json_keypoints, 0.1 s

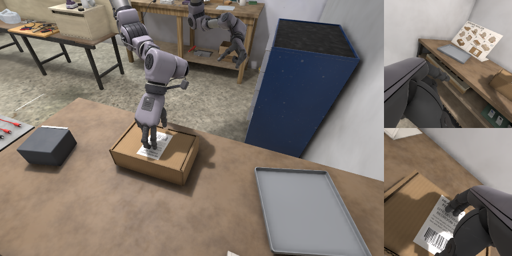R 621 -326 105, -6 8 -100, 59 -80 -10, 82, tips 15 0 125, 25 95 126, 5 99 125, -11 40 66, -27 38 59. L 430 154 153, 10 -81 -57, -99 -13 0, 71, tips 15 12 123, 26 -103 125, 5 -44 74, -11 -40 66, -27 -38 60. Base. Camera 1051 -495 561, -59 42 -69, 57 82 1
{"right": {"points": [628.2, -335.1, 224.8, 590.9, -285.1, 110.4, 650.9, -366.9, 100.4], "thumb": [15.1, -0.1, 125.0], "index": [24.9, 95.1, 125.7], "middle": [5.0, 98.6, 125.5], "ring": [-11.3, 40.1, 65.7], "little": [-27.1, 37.8, 59.4]}, "left": {"points": [418.1, 252.0, 221.5, 385.4, 148.6, 152.9, 475.4, 160.0, 152.9], "thumb": [14.7, 12.2, 122.6], "index": [25.7, -103.2, 125.2], "middle": [5.0, -43.8, 74.0], "ring": [-11.3, -40.3, 65.9], "little": [-27.0, -37.6, 59.5]}, "base": [0.0, 0.0, 0.000]}

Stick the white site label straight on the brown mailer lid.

{"right": {"points": [630.7, -338.7, 224.9, 602.8, -300.9, 108.5, 646.3, -360.3, 102.2], "thumb": [15.5, 12.3, 124.6], "index": [24.4, 89.2, 125.9], "middle": [5.0, 90.7, 125.0], "ring": [-11.3, 40.2, 64.5], "little": [-27.1, 37.8, 58.7]}, "left": {"points": [418.5, 251.9, 221.6, 385.9, 148.5, 153.0, 475.8, 159.9, 153.0], "thumb": [14.8, 12.3, 122.6], "index": [26.0, -105.1, 124.1], "middle": [5.0, -43.8, 74.1], "ring": [-11.4, -40.3, 66.0], "little": [-27.1, -37.6, 59.6]}, "base": [-0.1, 0.0, 0.000]}
